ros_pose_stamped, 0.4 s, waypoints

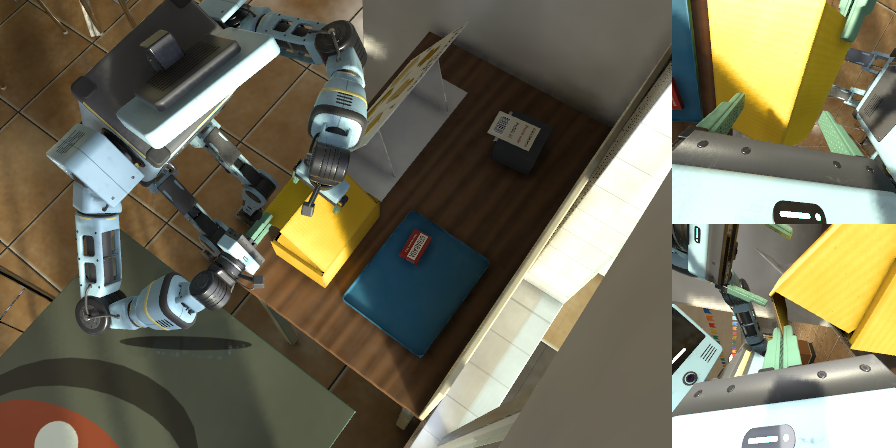R 438 -92 1006, -3 100 1, 39 2 -92, 2. L 502 16 1042, -25 -1 -97, -97 -2 25, 104. Base. Camera 956 -380 2269, -28 27 -92, 79 61 -6
right_pose: {position: {x: 0.4385, y: -0.0923, z: 1.0062}, orientation: {x: -0.688, y: -0.149, z: -0.130, w: 0.699}}
right_gripper: {position: 0.0019}
left_pose: {position: {x: 0.5024, y: 0.0163, z: 1.0416}, orientation: {x: 0.709, y: -0.694, z: -0.086, w: 0.092}}
left_gripper: {position: 0.1040}
base: {forward: 0.0000, left: 0.0000, turn_left: 0.000}

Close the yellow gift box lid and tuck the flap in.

right_pose: {position: {x: 0.4388, y: -0.0925, z: 1.0060}, orientation: {x: -0.688, y: -0.148, z: -0.129, w: 0.699}}
right_gripper: {position: 0.0000}
left_pose: {position: {x: 0.4972, y: 0.0143, z: 1.0112}, orientation: {x: 0.709, y: -0.695, z: -0.079, w: 0.087}}
base: {forward: 0.0001, left: 0.0001, turn_left: 0.000}
